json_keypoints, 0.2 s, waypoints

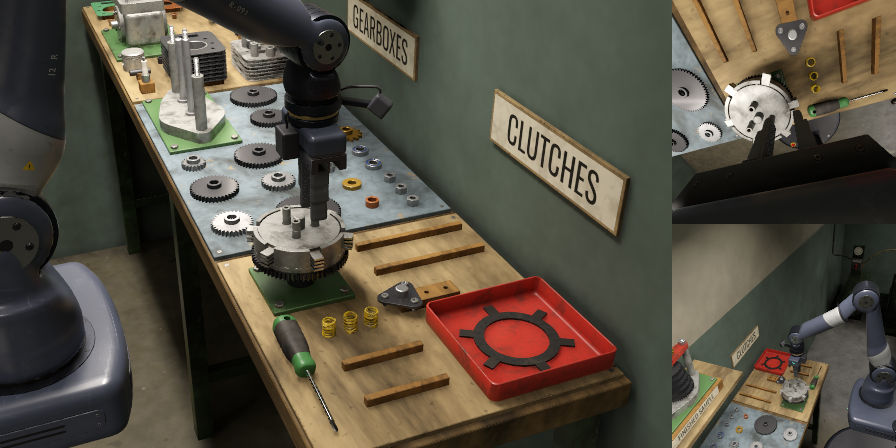R 443 50 157, -1 0 -100, -2 -100 0, 28. Base. Camera 83 -880 715, 33 79 -51, 92 -39 0
{"arm": {"points": [444.1, 50.2, 276.7, 443.6, 74.2, 156.7, 442.7, 26.1, 156.7]}, "base": [0.0, 0.0, 0.000]}

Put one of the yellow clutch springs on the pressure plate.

{"arm": {"points": [439.5, 3.9, 255.3, 439.0, 27.6, 135.3, 438.0, -20.6, 135.4]}}
